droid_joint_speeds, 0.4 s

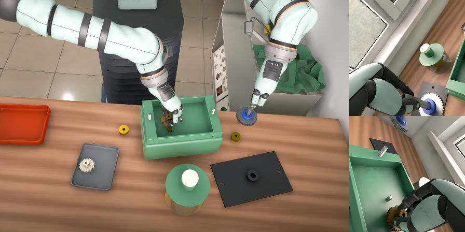R joints 103 35 -90 95 -134 62 -134, 535 53 116, 0 0 -100, 85 53 0, 8, tips 13 28 105, 18 49 106, 3 48 105. L joints 60 47 -11 99 98 -119 53, 578 239 226, 0 1 -100, -92 40 1, 0, tips 13 -30 105, 13 -49 105, 5 -37 53. Torso joints 218. Base. Camera 957 -41 791, -53 13 -84, 12 99 8

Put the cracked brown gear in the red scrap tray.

[0.14, 0.25, 0.06, 0.19, 0.18, 0.10, -0.07, 1.00, 0.000, 0.000, 0.000, 0.000, 0.000, 0.000, 0.000, 0.000, 0.000, 0.00, 0.00, 0.00, 0.00, 0.00, 0.00, 0.00, 1.00, 0.000, 0.000, 0.000, 0.000, 0.000, 0.000, 0.000, 0.000, 0.000, 0.000, 0.000, 0.000, 0.000]
